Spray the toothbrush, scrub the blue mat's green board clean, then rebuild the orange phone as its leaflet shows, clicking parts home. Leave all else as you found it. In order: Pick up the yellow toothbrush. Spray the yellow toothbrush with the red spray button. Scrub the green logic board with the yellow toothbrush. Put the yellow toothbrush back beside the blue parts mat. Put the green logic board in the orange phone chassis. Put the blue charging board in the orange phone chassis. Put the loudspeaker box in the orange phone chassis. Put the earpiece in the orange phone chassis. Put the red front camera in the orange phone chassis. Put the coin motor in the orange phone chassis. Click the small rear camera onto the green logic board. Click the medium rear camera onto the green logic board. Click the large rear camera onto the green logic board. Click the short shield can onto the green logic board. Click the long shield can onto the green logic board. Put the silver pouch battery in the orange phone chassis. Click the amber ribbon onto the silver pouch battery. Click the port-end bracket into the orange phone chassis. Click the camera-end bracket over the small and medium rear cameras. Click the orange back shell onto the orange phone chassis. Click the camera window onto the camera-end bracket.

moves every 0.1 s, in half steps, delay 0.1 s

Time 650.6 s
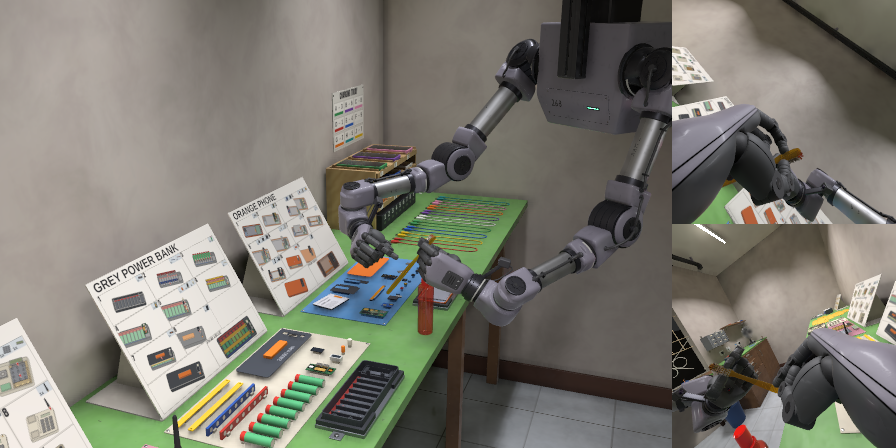C517 R532643635571541442449473418000t521544580i520547625m505543574r489540566l473537560e577604715 L549633628457475587578539549000t515466608i522446609m505455563r488457555l472459551e655622624

R528488503491482528500 L507524482469508483500
R527488501491482528500 L507524482468508482500
R529488500491480528500 L505524482468508482500
R529488502491480528500 L503526483466508482500
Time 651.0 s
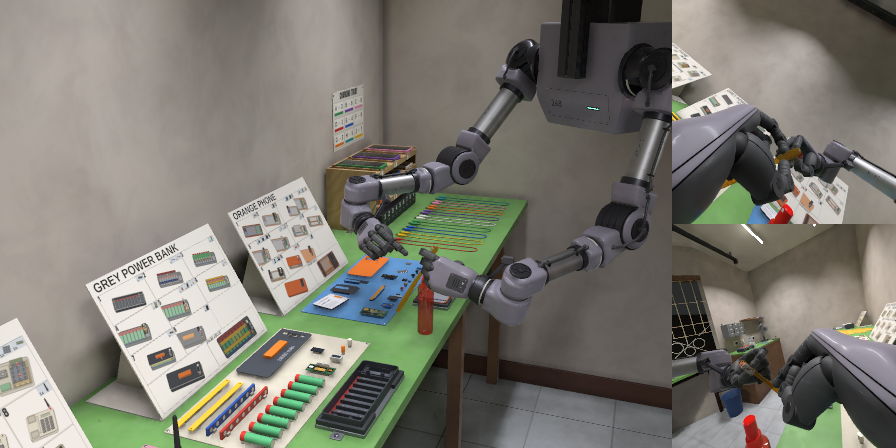C517 R538641636568552448468458415000t521544580i520547624m505543574r489540566l473537560e581607715 L551639624461501592585539536000t515466608i522446609m505455563r488457555l472459551e658622621

R529486502491482528500 L503524483467508484500
R529486500491480530500 L505524482466506482500
R529488500491480528500 L506524484468506482500
R527492501490482526500 L503526488469508483500
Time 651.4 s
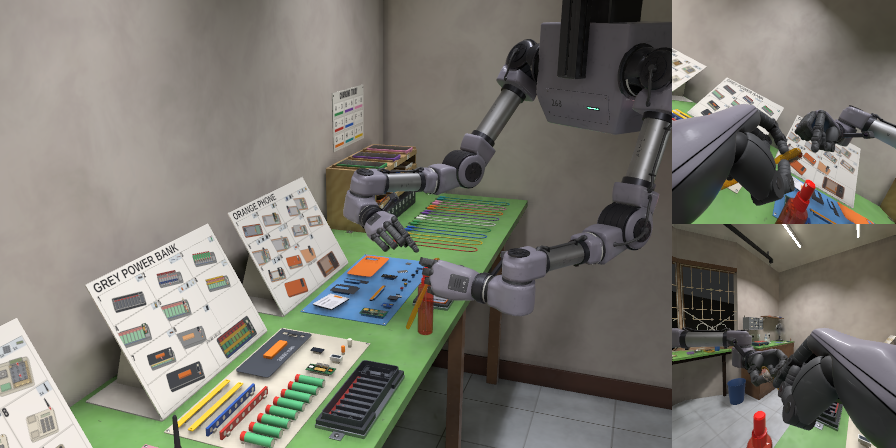C517 R544638636562563454490448415000t521544580i520547624m505543574r489540566l473537560e584609714 L552646620468529590591534522000t515466608i522446609m505455563r488457555l472459551e658621619

R528500503492484526500 L500528496471508484500t504487494i499512491
R522510501494486520500 L500528504476506486500
R512522501496492511500 L498526516486502493500
R503524501 L496520521
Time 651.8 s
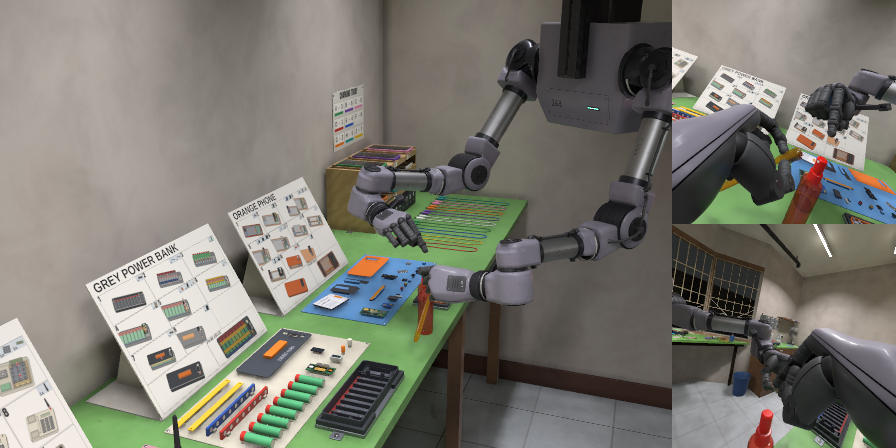C517 R549640637556571457508443418000t521544580i520547624m505543574r489540566l473537560e588611713 L553653620476548585595528512001t516466608i522446609m505455563r488457555l472459551e656621620

R501518502501498502500 L497512517
L499506507
R499502498500500500500
hold
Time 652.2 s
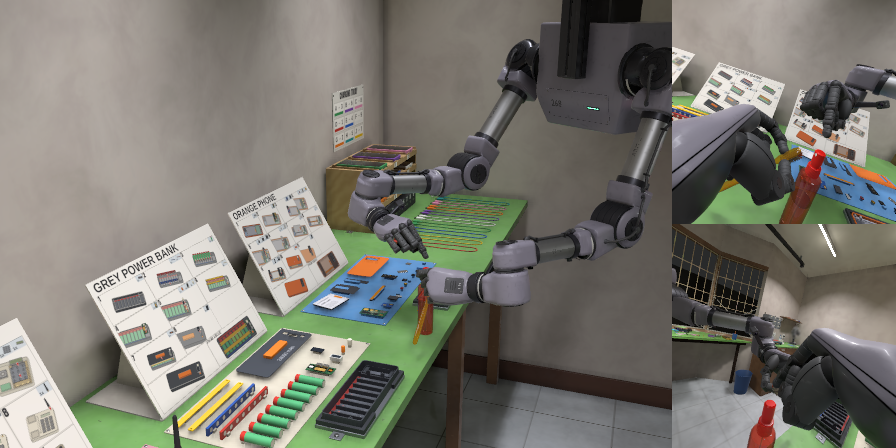C517 R549643637556571457510443419000t521544580i520547624m505543574r489540566l473537560e587610712 L552655623476549584595528511001t516466608i522446609m505455563r488457555l472459551e655621623

hold
hold
R500516500 L500498500498502501500
R500530500 L499498498
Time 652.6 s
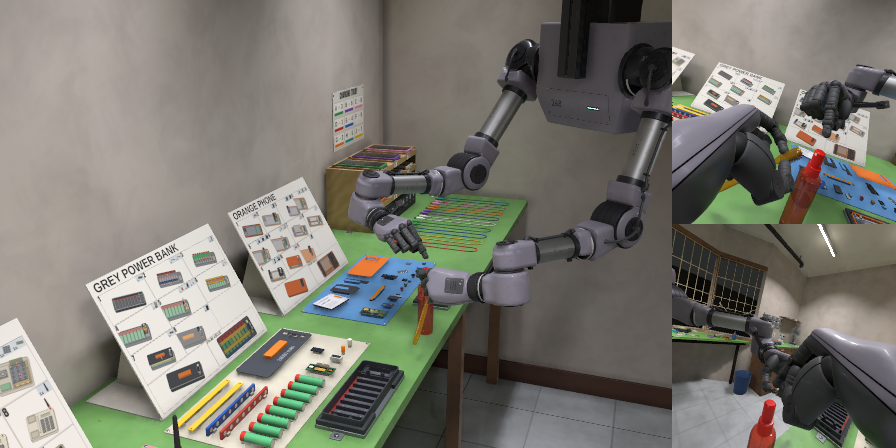C517 R549643637556571457510443419000t521544580i520547624m505543574r489540566l473537560e587610712 L552655623476549584595528511001t516466608i522446609m505455563r488457555l472459551e655621623

R500528500
R500518500
R500514500
R500516500
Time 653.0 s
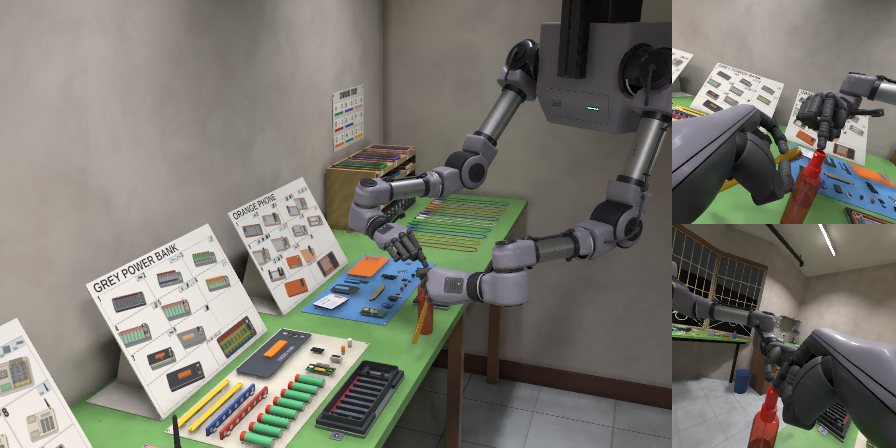C517 R549648637556571457509443419000t521544580i520547624m505543574r489540566l473537560e586609712 L552655622476549584595528510001t516466608i522446609m505455563r488457555l472459551e655621623

R499516498
R500518500
R503514501
R503510503
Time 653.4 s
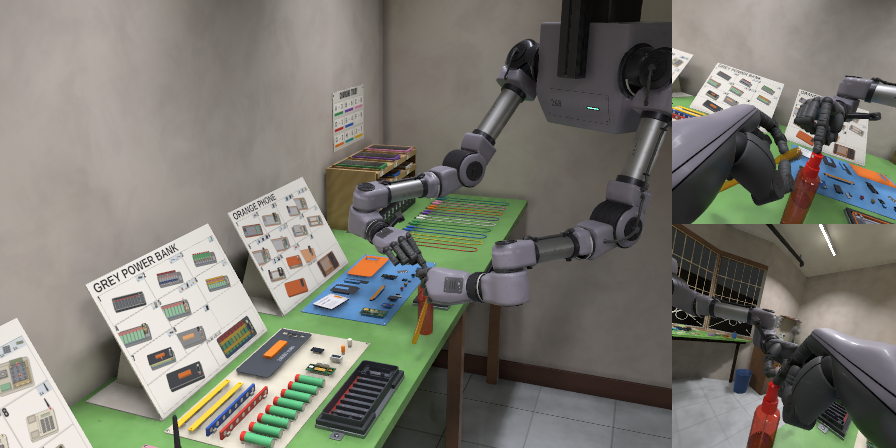C517 R548651636556571457510442419000t521544580i521551626m505543574r489540566l473537560e584608711 L552655622476549584595528510001t516466608i522446609m505455563r488457555l472459551e655621623

R503502503i500495498
R503494501
R503486501
R504478500i500495498
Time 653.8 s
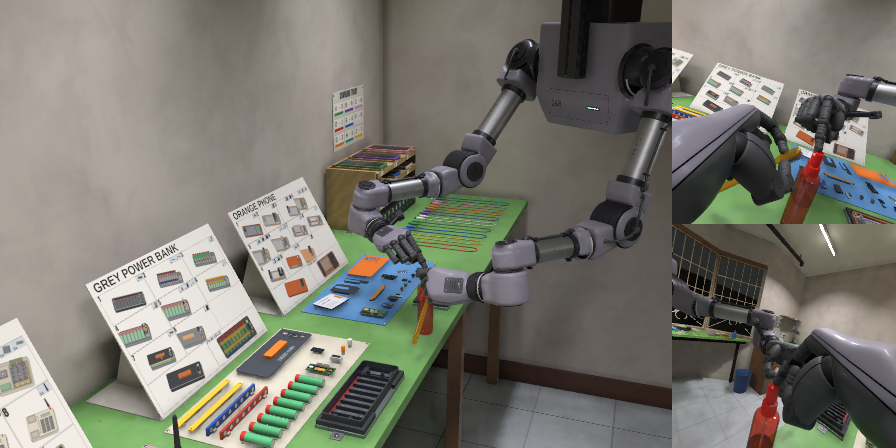C517 R548649637556571457510443419000t521544580i521548625m505543574r489540566l473537560e585608711 L552655622476549584595528510001t516466608i522446609m505455563r488457555l472459551e655621623

R502470499
R500466500i500500501
R500478500i500502501 L498500501
hold
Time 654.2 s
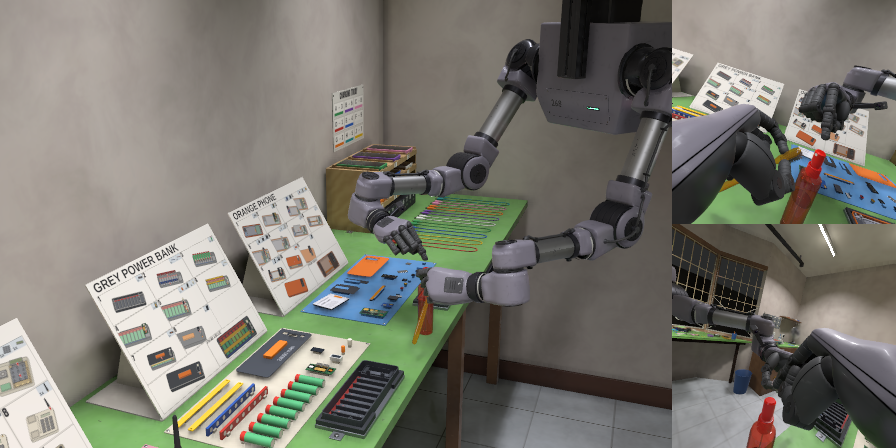C517 R549643637556571457510443418000t521544580i520546624m505543574r489540566l473537560e587610712 L552655622476549584595528510001t516466608i522446609m505455563r488457555l472459551e655621623

hold
hold
R500494500 L503490488
R500484500 L505476476
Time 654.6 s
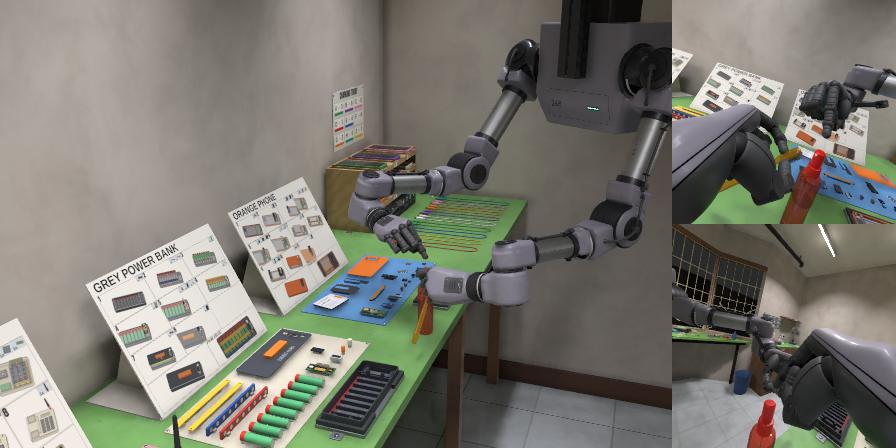C517 R549643637556571457510443418000t521544580i520546624m505543574r489540566l473537560e587610712 L552655622476549584595528510001t516466608i522446609m505455563r488457555l472459551e655621623

R500474500 L506456464
R500468500 L506442464
R500468500 L503432477
R500470500 L502434490
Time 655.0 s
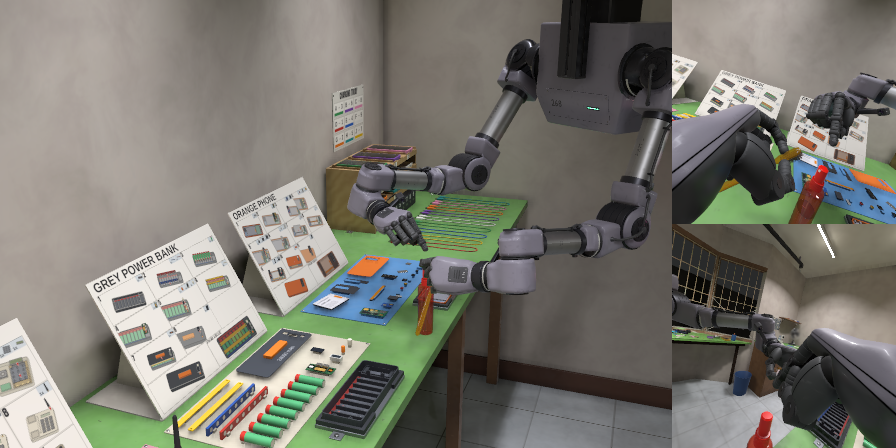C517 R549637637556571457509443418000t521544580i520546624m505543574r489540566l473537560e588611713 L553645615476549584595528511001t516466608i522446609m505455563r488457555l472459551e657621618

R500478500 L500448500500500500500
R500484500 L501466502
L501480502
R500496500 L500490500
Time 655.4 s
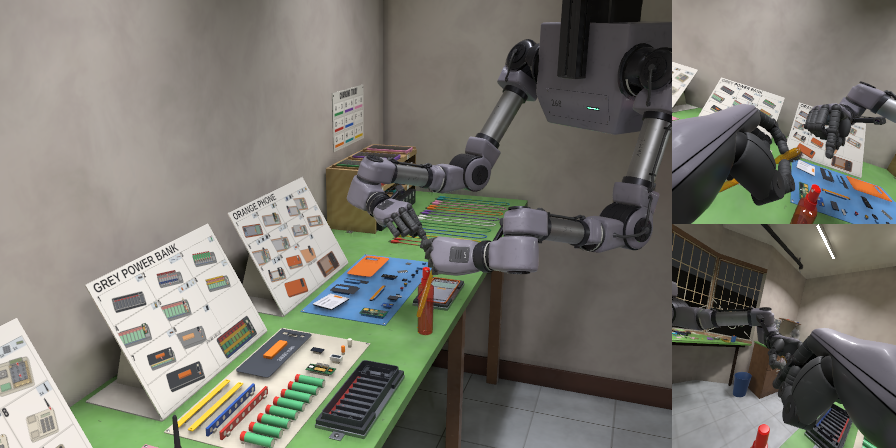C517 R549633637556571457510443418000t521544580i520546624m505543574r489540566l473537560e588611713 L554635615476550583595528511001t516466608i522446609m505455563r488457555l472459551e658621618

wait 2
L500500500
hold
B500499499
B506494491
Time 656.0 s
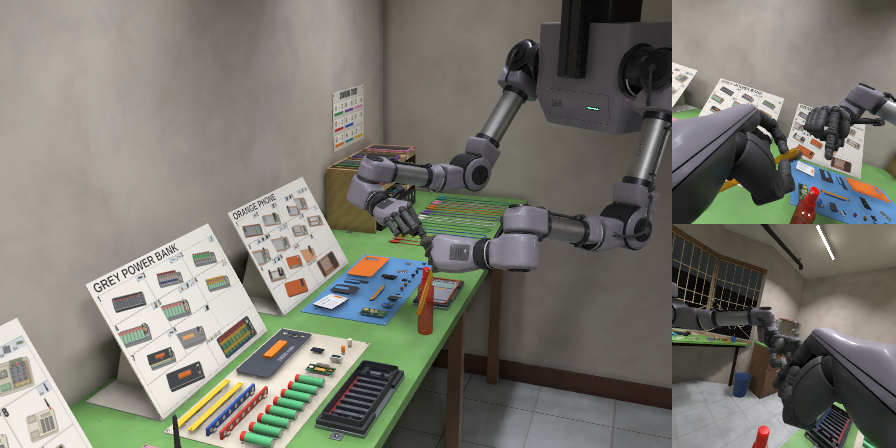C517 R549632637556571457510443418000t521544580i520546624m505543574r489540566l473537560e588611713 L553634615476550584595528510001t516466608i522446609m505455563r488457555l472459551e658621618

B516485475
B526475458
B534466444
B539460437
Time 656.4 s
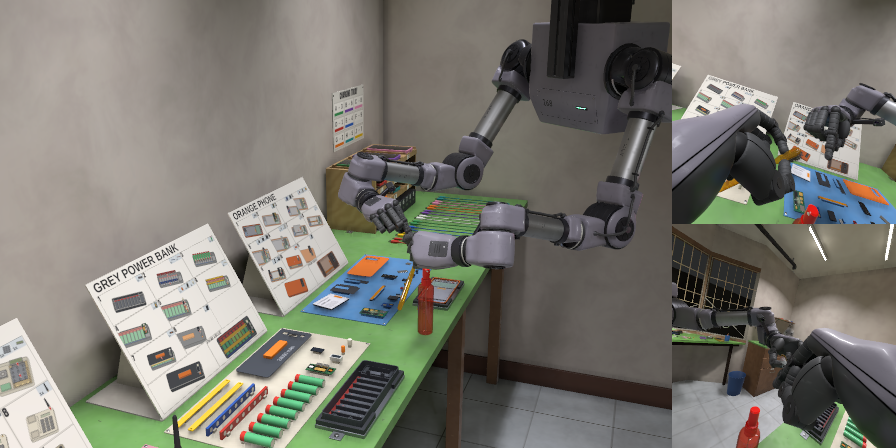C517 R538633647553571453504443418000t521544580i520546624m505543574r489540566l473537560e582611720 L541634625482550585596528504001t516466608i522446609m505455563r488457555l472459551e645621621

B541458434
B539460435
B534465443
B526474457
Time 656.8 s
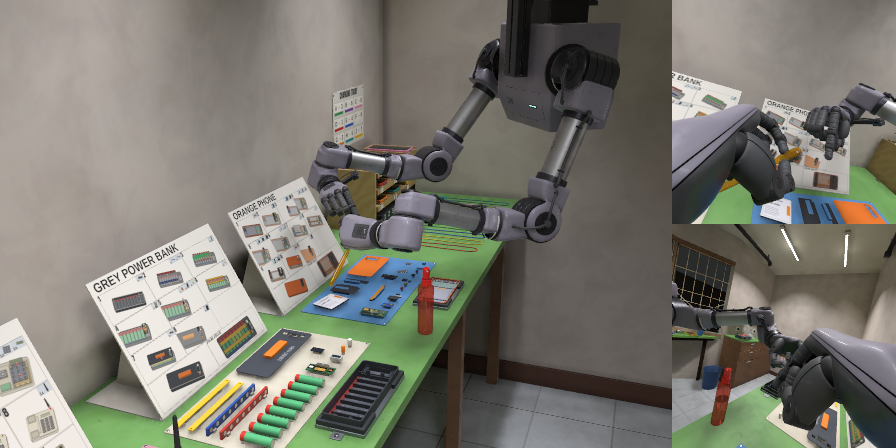C517 R507632681543571444488443419000t521544580i520546624m505543574r489540566l473537560e566611745 L506634659499549587595528485001t516466608i522446609m505455563r488457555l472459551e608621635

B517484473
hold
hold
hold
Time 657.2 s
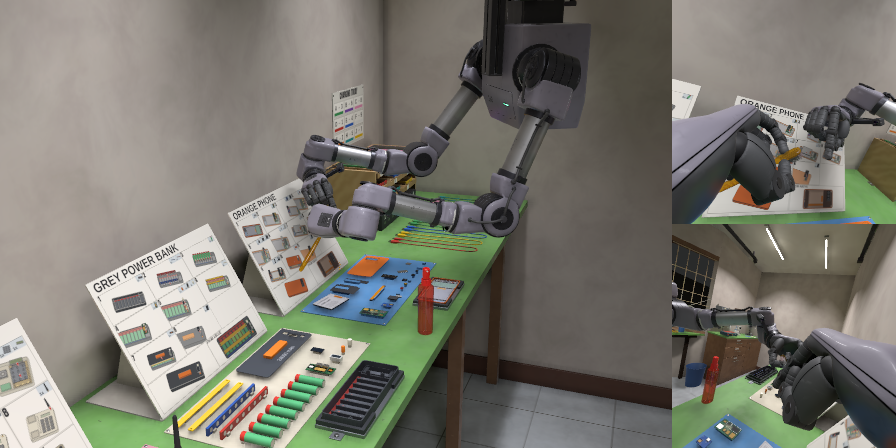C517 R496632699538571440481443420000t521544580i520546624m505543574r489540566l473537560e560611757 L493634677506549587593528477001t516466608i522446609m505455563r488457555l472459551e592621644

hold
hold
hold
L504506498497506503500
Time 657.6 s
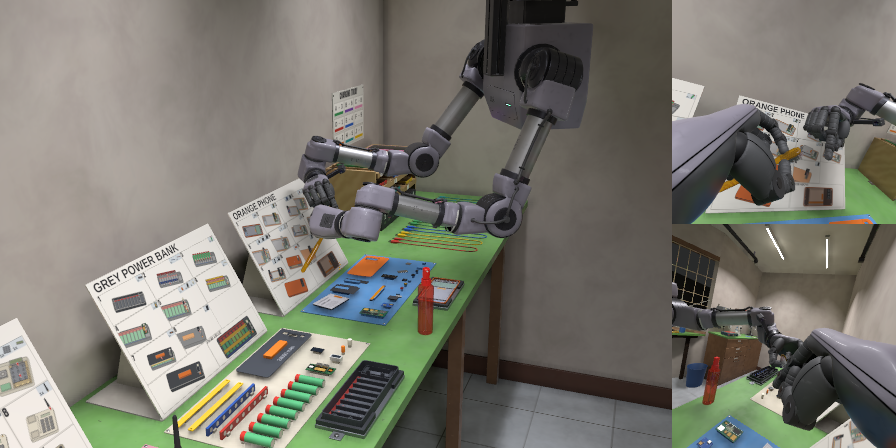C517 R497632698538571440481443420000t521544580i520546624m505543574r489540566l473537560e560611756 L494634676506549587593528478001t516466608i522446609m505455563r488457555l472459551e593621643

L505512498492512508500
L506518495488518512500
L510524493484524514500
L512528492482528514500
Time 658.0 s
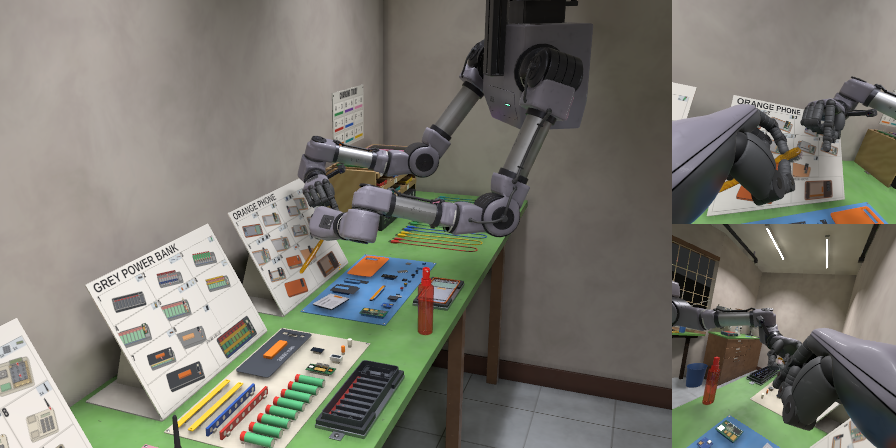C517 R497632698538571440481443420000t521544580i520546624m505543574r489540566l473537560e560611756 L496636676510554584590532469001t516466608i522446609m505455563r488457555l472459551e591620642

L512528492483528516500
L513530494481528517500
L513530494481528517500
L511528495481528517500
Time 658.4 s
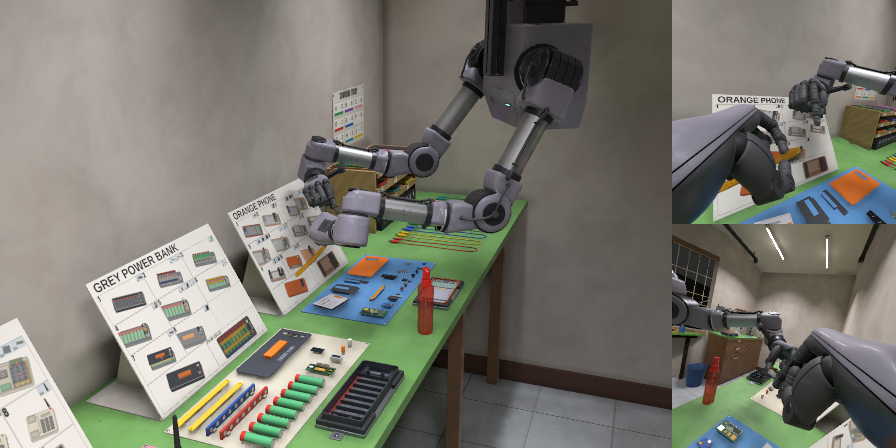C517 R497632698538571440481443420000t521544580i520546624m505543574r489540566l473537560e560611756 L499643674519566573577536448001t516466608i522446609m505455563r488457555l472459551e586617641

L513528494481528515500
L514528496482528514500
L514528496483528516500
L513528494481528517500
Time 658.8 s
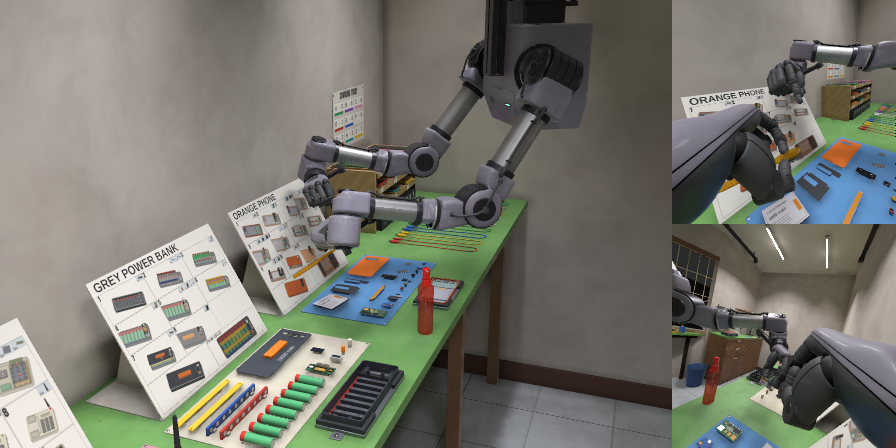C517 R497632698538571440481443420000t521544580i520546624m505543574r489540566l473537560e560611756 L502650672524577559560536429001t516466608i522446609m505455563r488457555l472459551e580614643

L515530494481530515500
L514530496481528515500
L514528496481528517500
L515530495483528516500
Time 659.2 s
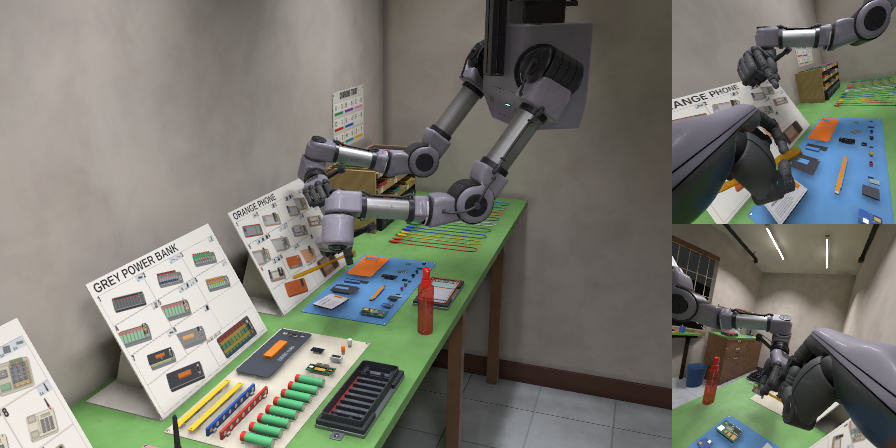C517 R497632698538571440481443420000t521544580i520546624m505543574r489540566l473537560e560611756 L504656670524587543539532413001t516466608i522446609m505455563r488457555l472459551e577613646

L515530495483528516500
L515530495481528517500
L515530495481528515500
L516530497481528515500
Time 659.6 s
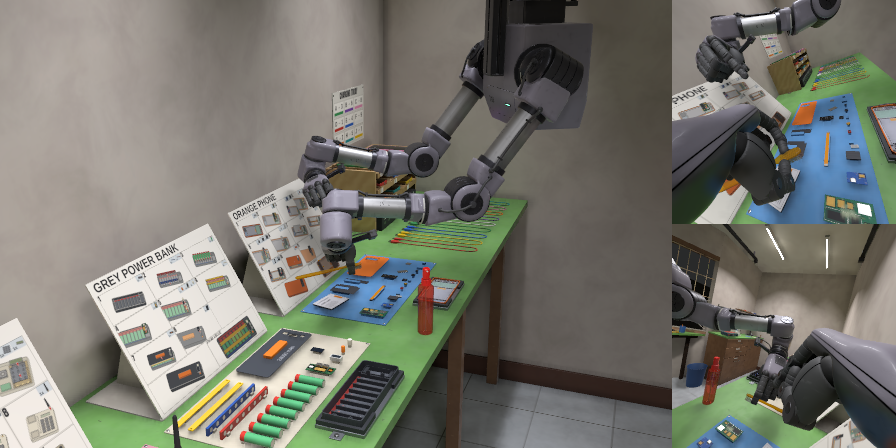C517 R497632698538571441481443420000t521544580i520546624m505543574r489540566l473537560e560611756 L508663669520594527517524404001t516466608i522446609m505455563r488457555l472459551e576612650

L515530495481530517500
L515530495481530517500
L517532495481528517500
L516538497482524514500
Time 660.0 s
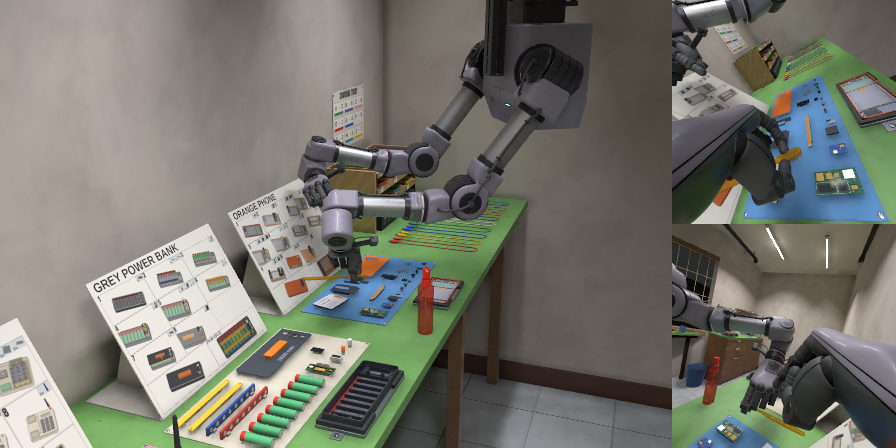C517 R497632698538571441481443420000t521544580i520546624m505543574r489540566l473537560e560611756 L511670667512599510493511401001t516466608i522446609m505455563r488457555l472459551e576613655

L514546496486522513500
L508546499491514509500
L504536498
L500524500
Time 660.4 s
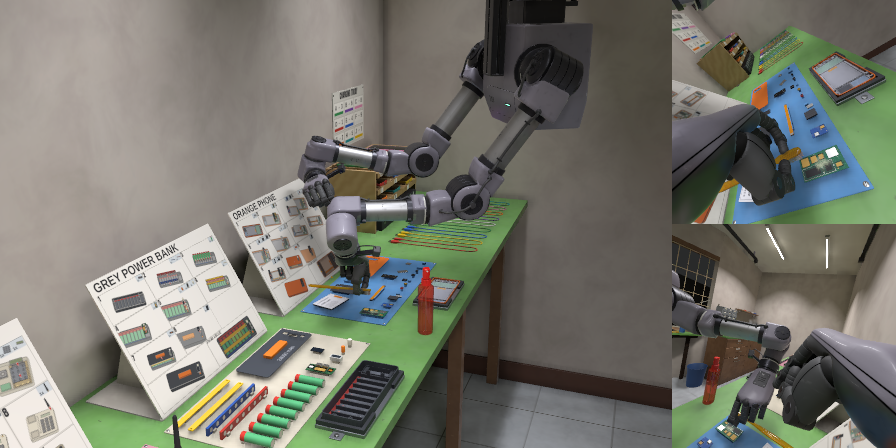C517 R497632698538571441481443420000t521544580i520546624m505543574r489540566l473537560e560611756 L513679666504600499478500403001t516466608i522446609m505455563r488457555l472459551e578614660

L500512500
L500506500
L500502500
hold
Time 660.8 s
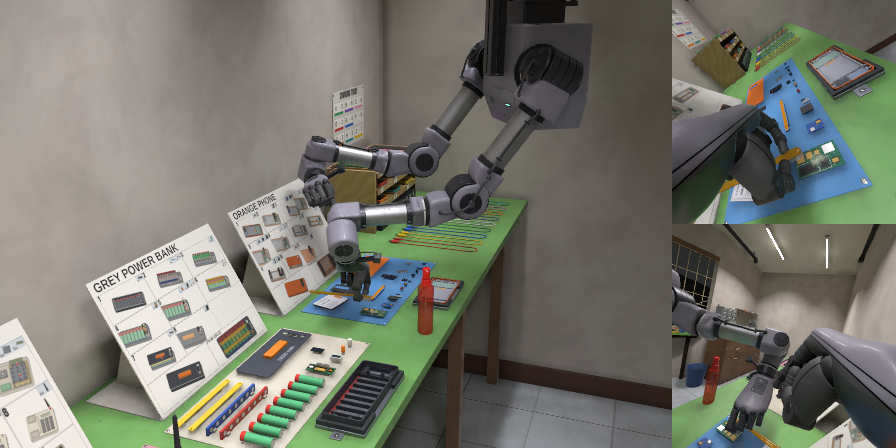C517 R497632698538571440481443420000t521544580i520546624m505543574r489540566l473537560e560611756 L513683666503600499478499403001t516466608i522446609m505455563r488457555l472459551e577614660

hold
hold
L508506494500502500500
L517512488
L525518482
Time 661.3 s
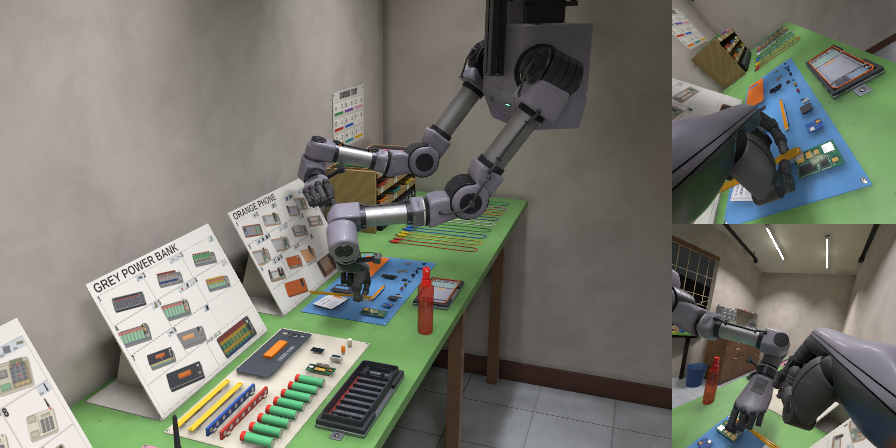C517 R497632698538571440481443420000t521544580i520546624m505543574r489540566l473537560e560611756 L514683665503600498477499403001t516466608i522446609m505455563r488457555l472459551e578614659

L527522482500502500500
L522520486
L514514492
L505508496
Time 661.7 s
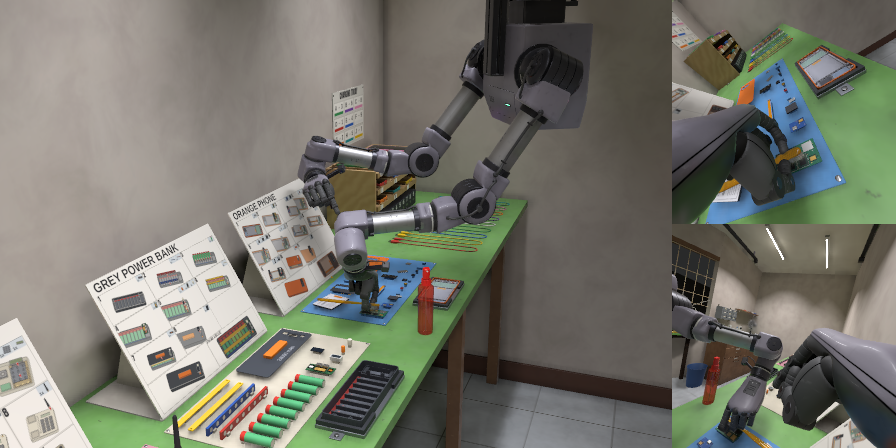C517 R497632698538571440481443420000t521544580i520546624m505543574r489540566l473537560e560611756 L518687662503600498476499403001t516466608i522446609m505455563r488457555l472459551e582616658

hold
L500502500
hold
hold
hold
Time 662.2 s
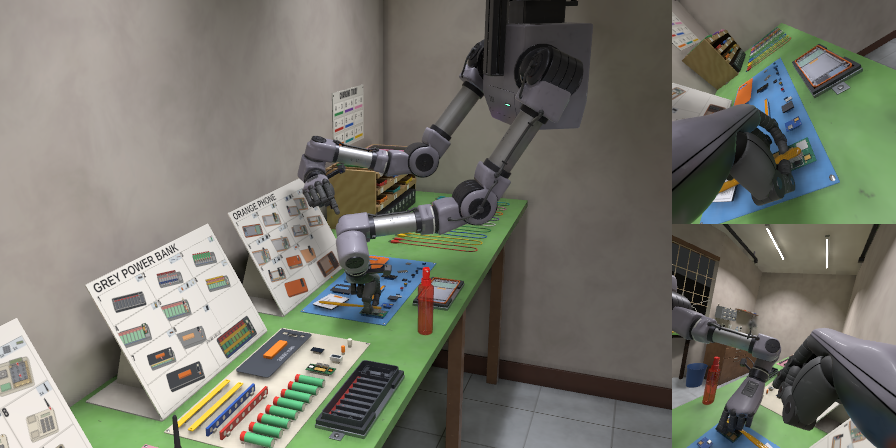C517 R497632698538571440481443420000t521544580i520546624m505543574r489540566l473537560e560611756 L520688661503600498476499403001t516466608i522446609m505455563r488457555l472459551e582617657

hold
L500502500
L500504500
L500504500
Lt503487495i499513491
L500502500
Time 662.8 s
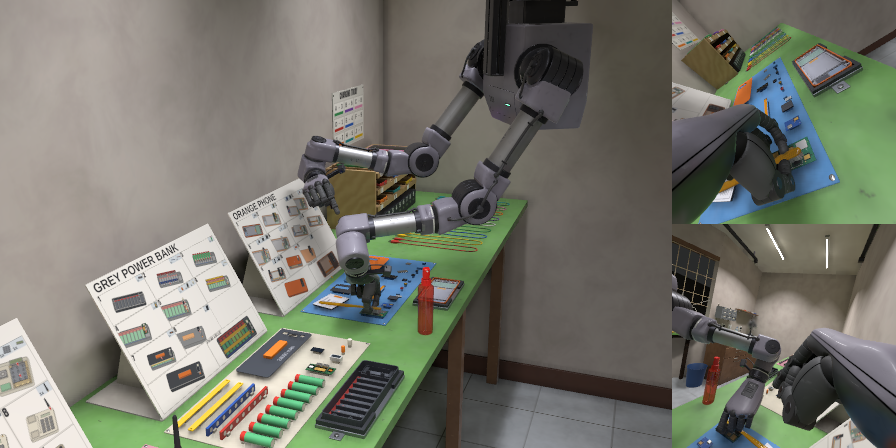C517 R497632698538571440481443420000t521544580i520546624m505543574r489540566l473537560e560611756 L520689662503600498476499403001t516466608i522446609m505455563r488457555l472459551e582616657

L498502501
L493502503
L496502502
L509502496
